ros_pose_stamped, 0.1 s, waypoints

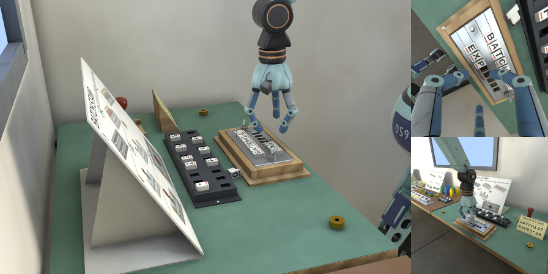R 424 -47 901, 1 0 -100, 44 -90 0, 77, tips 0 -30 146, 26 15 147, -69 40 147. Base. Camera 880 904 1307, -27 -88 -38, -95 32 -5
pose: {position: {x: 0.4235, y: -0.0469, z: 0.9007}, orientation: {x: 0.974, y: 0.228, z: 0.003, w: 0.000}}
gripper: {position: 0.0772}
thumb: {thumb_x: 0.0000, thumb_y: -0.0303, thumb_z: 0.1462}
index: {index_x: 0.0260, index_y: 0.0147, index_z: 0.1468}
middle: {middle_x: -0.0691, middle_y: 0.0395, middle_z: 0.1475}
base: {forward: 0.0000, left: 0.0000, turn_left: 0.000}

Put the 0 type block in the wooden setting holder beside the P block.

pose: {position: {x: 0.4362, y: -0.0406, z: 0.9007}, orientation: {x: 0.961, y: 0.275, z: 0.003, w: 0.002}}
gripper: {position: 0.0885}
thumb: {thumb_x: 0.0000, thumb_y: -0.0304, thumb_z: 0.1462}
index: {index_x: 0.0257, index_y: 0.0148, index_z: 0.1465}
middle: {middle_x: -0.0856, middle_y: 0.0495, middle_z: 0.1379}
